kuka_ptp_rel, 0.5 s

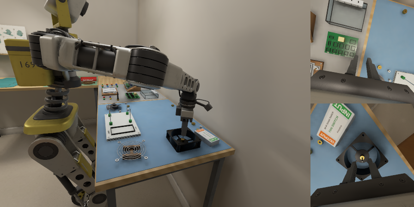R joints 85 42 -104 80 -91 73 68, 509 -249 62, 0 0 -100, -49 -87 0, 34. L joints 108 87 -115 128 -105 71 44, 375 350 153, 29 0 -96, 2 -100 0, 26. Torso joints 430. Base. Camera 190 -723 399, 32 88 -36, 94 -33 5

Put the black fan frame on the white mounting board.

R: PTP_REL {A1 -3.18, A2 -1.94, A3 -2.58, A4 -3.57, A5 -0.44, A6 -5.22, A7 -1.06}
